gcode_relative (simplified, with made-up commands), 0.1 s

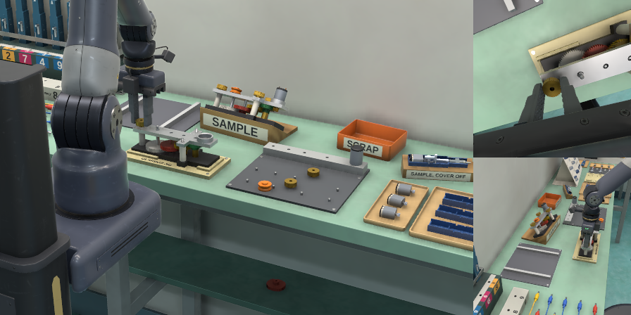R 385 92 81, 0 0 -100, -6 -100 0, 26. Base. Camera -1055 -851 782, 82 39 -42, 44 -90 1

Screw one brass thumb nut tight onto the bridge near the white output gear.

G91 G1 X0.2 Y0.3 Z0.9 A0.0 B0.0 C-11.7 S0.5
